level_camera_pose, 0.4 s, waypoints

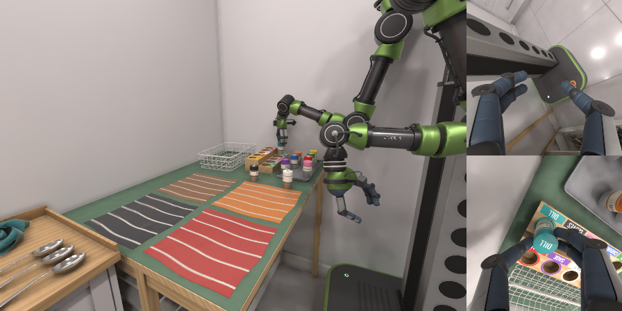R 269 249 1238, 0 100 0, 12 0 -99, 30, tips 0 -24 145, 12 23 146, -12 24 147. L 367 319 568, 63 77 -8, -75 58 -33, 53, tips 0 35 146, 12 -34 146, -12 -34 146. Base. Camera 1127, -1 25 97, 100 4 0
R567562560500600500512500401030t500500500i500500500m500500500 L592580392563577492425558467053t500500500i500500500m500500500 B500500500

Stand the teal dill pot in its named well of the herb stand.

R567566560500600500513500401016t500510497i500492497m500491498
